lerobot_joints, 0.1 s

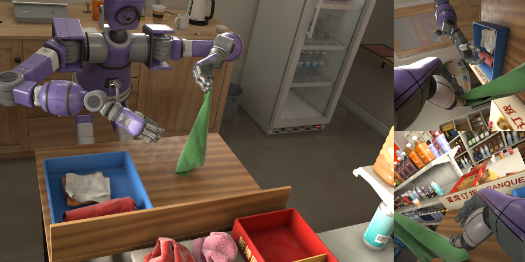R joints 108 47 -79 113 60 -27 97, 545 38 202, -8 90 -43, 100 9 0, 27, tips 15 26 124, 21 68 125, 4 67 126, -13 68 122. L joints 130 83 -72 124 110 -40 -78, 515 214 326, 89 -10 -44, 11 99 0, 0, tips 14 -41 125, 20 -51 126, 4 -47 125, -12 -47 121. Torso joints 340. Base. Camera 1634 -404 927, -75 41 -52, 39 91 16
{"right_j1.pos": 108.5, "right_j2.pos": 46.9, "right_j3.pos": -78.6, "right_j4.pos": 113.3, "right_j5.pos": 60.5, "right_j6.pos": -26.6, "right_j7.pos": 96.6, "right_grip.pos": 28, "right_thumb_x.pos": 14.9, "right_thumb_y.pos": 25.9, "right_thumb_z.pos": 124.3, "right_index_x.pos": 21.2, "right_index_y.pos": 67.9, "right_index_z.pos": 125.2, "right_middle_x.pos": 4.1, "right_middle_y.pos": 67.0, "right_middle_z.pos": 125.6, "right_ring_x.pos": -12.7, "right_ring_y.pos": 67.8, "right_ring_z.pos": 121.7, "left_j1.pos": 129.6, "left_j2.pos": 83.4, "left_j3.pos": -72.4, "left_j4.pos": 123.7, "left_j5.pos": 109.6, "left_j6.pos": -40.3, "left_j7.pos": -78.5, "left_grip.pos": 0, "left_thumb_x.pos": 14.0, "left_thumb_y.pos": -40.9, "left_thumb_z.pos": 124.7, "left_index_x.pos": 20.1, "left_index_y.pos": -50.9, "left_index_z.pos": 125.8, "left_middle_x.pos": 4.1, "left_middle_y.pos": -46.6, "left_middle_z.pos": 125.1, "left_ring_x.pos": -12.5, "left_ring_y.pos": -47.2, "left_ring_z.pos": 121.1, "t1.pos": 339.9, "forward.pos": 0.0, "left.pos": 0.0, "turn_left.pos": 0.0}

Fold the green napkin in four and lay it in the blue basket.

{"right_j1.pos": 99.7, "right_j2.pos": 43.9, "right_j3.pos": -73.3, "right_j4.pos": 116.8, "right_j5.pos": 43.5, "right_j6.pos": -31.5, "right_j7.pos": 108.6, "right_grip.pos": 24, "right_thumb_x.pos": 14.8, "right_thumb_y.pos": 28.0, "right_thumb_z.pos": 123.8, "right_index_x.pos": 21.2, "right_index_y.pos": 67.4, "right_index_z.pos": 125.2, "right_middle_x.pos": 4.1, "right_middle_y.pos": 66.7, "right_middle_z.pos": 124.6, "right_ring_x.pos": -12.7, "right_ring_y.pos": 67.1, "right_ring_z.pos": 121.7, "left_j1.pos": 129.6, "left_j2.pos": 83.4, "left_j3.pos": -72.4, "left_j4.pos": 123.7, "left_j5.pos": 109.7, "left_j6.pos": -40.3, "left_j7.pos": -78.5, "left_grip.pos": 0, "left_thumb_x.pos": 16.8, "left_thumb_y.pos": -60.8, "left_thumb_z.pos": 116.7, "left_index_x.pos": 19.5, "left_index_y.pos": -38.6, "left_index_z.pos": 121.1, "left_middle_x.pos": 4.6, "left_middle_y.pos": -42.1, "left_middle_z.pos": 122.4, "left_ring_x.pos": -12.5, "left_ring_y.pos": -47.5, "left_ring_z.pos": 121.1, "t1.pos": 339.9, "forward.pos": 0.0, "left.pos": 0.1, "turn_left.pos": 0.0}
